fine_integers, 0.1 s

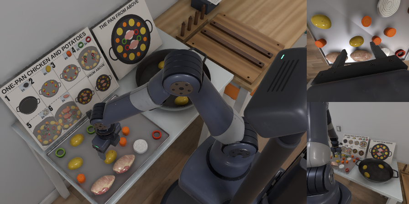R 416 257 936, 0 0 -100, 20 -98 0, 74. Base. Camera -67 578 2072, 36 -42 -83, -75 -66 1
41591,25684,93601,-31251,-3156,3,7440,0,0,0

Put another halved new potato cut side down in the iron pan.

41677,26201,92727,-31240,-2989,-102,7440,5,10,0
